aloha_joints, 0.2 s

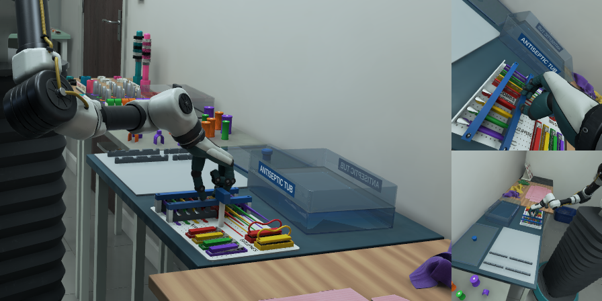R joints -29 36 116 7 -53 43, 320 -389 53, 1 0 -100, 95 -32 1, 17, tips 14 31 124, 24 63 126, 6 63 125, -10 40 66, -22 39 60. Torso joints 448. Base. Camera -783 -1488 542, 70 67 -24, 70 -71 6
[-0.499, 0.630, 2.019, 0.115, -0.930, 0.758, 0.18, 0.014, 0.031, 0.124, 0.024, 0.063, 0.126, 0.006, 0.063, 0.125, -0.010, 0.040, 0.066, -0.022, 0.039, 0.060, 0.448, 0.000, 0.000, 0.000]

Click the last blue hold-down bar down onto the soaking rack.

[-0.499, 0.621, 2.008, 0.111, -0.926, 0.753, 0.38, 0.016, 0.016, 0.124, 0.024, 0.076, 0.125, 0.006, 0.076, 0.125, -0.010, 0.040, 0.066, -0.021, 0.039, 0.060, 0.447, 0.000, 0.000, 0.000]
